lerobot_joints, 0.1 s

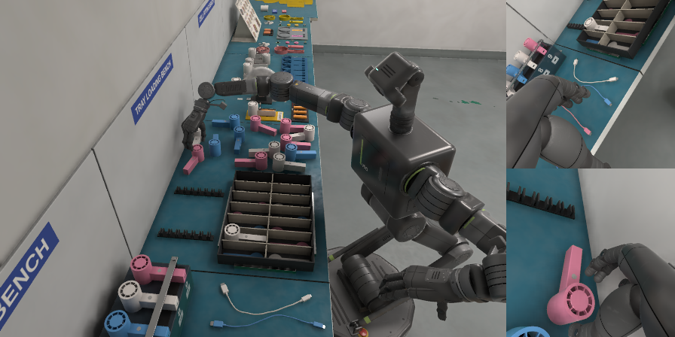R joints 102 60 -99 48 126 -64 -57, 598 -506 867, 0 0 -100, 80 59 0, 62, tips 15 8 125, 24 86 126, 7 85 126, -10 41 66, -21 39 60. L joints 113 107 -70 112 125 -94 -36, 277 439 1030, 0 0 -100, -62 78 0, 96, tips 15 12 123, 21 -106 124, 4 -106 125, -13 -107 122, -28 -104 102. Torso joints 198. Base. Camera 727 725 1736, -23 -74 -64, -96 29 0
{"right_j1.pos": 101.5, "right_j2.pos": 60.0, "right_j3.pos": -99.0, "right_j4.pos": 48.1, "right_j5.pos": 125.6, "right_j6.pos": -63.6, "right_j7.pos": -56.8, "right_grip.pos": 65, "right_thumb_x.pos": 14.7, "right_thumb_y.pos": 8.1, "right_thumb_z.pos": 124.5, "right_index_x.pos": 23.7, "right_index_y.pos": 85.7, "right_index_z.pos": 125.7, "right_middle_x.pos": 6.6, "right_middle_y.pos": 85.2, "right_middle_z.pos": 125.7, "right_ring_x.pos": -9.8, "right_ring_y.pos": 40.5, "right_ring_z.pos": 65.7, "right_little_x.pos": -21.0, "right_little_y.pos": 38.8, "right_little_z.pos": 59.7, "left_j1.pos": 113.1, "left_j2.pos": 107.5, "left_j3.pos": -70.0, "left_j4.pos": 112.2, "left_j5.pos": 124.9, "left_j6.pos": -94.5, "left_j7.pos": -36.1, "left_grip.pos": 100, "left_thumb_x.pos": 15.0, "left_thumb_y.pos": 12.0, "left_thumb_z.pos": 123.1, "left_index_x.pos": 21.1, "left_index_y.pos": -105.7, "left_index_z.pos": 124.2, "left_middle_x.pos": 4.0, "left_middle_y.pos": -106.2, "left_middle_z.pos": 125.3, "left_ring_x.pos": -12.5, "left_ring_y.pos": -106.9, "left_ring_z.pos": 121.5, "left_little_x.pos": -28.1, "left_little_y.pos": -104.4, "left_little_z.pos": 102.2, "t1.pos": 197.8, "forward.pos": 0.0, "left.pos": 0.0, "turn_left.pos": 0.0}

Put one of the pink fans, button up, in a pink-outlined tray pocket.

{"right_j1.pos": 100.3, "right_j2.pos": 59.8, "right_j3.pos": -98.7, "right_j4.pos": 47.8, "right_j5.pos": 126.0, "right_j6.pos": -62.8, "right_j7.pos": -57.5, "right_grip.pos": 59, "right_thumb_x.pos": 14.7, "right_thumb_y.pos": 13.1, "right_thumb_z.pos": 124.5, "right_index_x.pos": 23.6, "right_index_y.pos": 81.7, "right_index_z.pos": 125.7, "right_middle_x.pos": 6.6, "right_middle_y.pos": 80.3, "right_middle_z.pos": 125.7, "right_ring_x.pos": -9.8, "right_ring_y.pos": 40.6, "right_ring_z.pos": 65.3, "right_little_x.pos": -20.8, "right_little_y.pos": 38.7, "right_little_z.pos": 59.8, "left_j1.pos": 113.1, "left_j2.pos": 107.5, "left_j3.pos": -70.0, "left_j4.pos": 112.2, "left_j5.pos": 124.9, "left_j6.pos": -94.5, "left_j7.pos": -36.1, "left_grip.pos": 100, "left_thumb_x.pos": 15.0, "left_thumb_y.pos": 12.0, "left_thumb_z.pos": 123.1, "left_index_x.pos": 21.1, "left_index_y.pos": -105.7, "left_index_z.pos": 124.2, "left_middle_x.pos": 4.0, "left_middle_y.pos": -106.2, "left_middle_z.pos": 125.3, "left_ring_x.pos": -12.6, "left_ring_y.pos": -106.9, "left_ring_z.pos": 121.5, "left_little_x.pos": -28.2, "left_little_y.pos": -104.4, "left_little_z.pos": 102.2, "t1.pos": 197.8, "forward.pos": 0.0, "left.pos": 0.0, "turn_left.pos": 0.0}
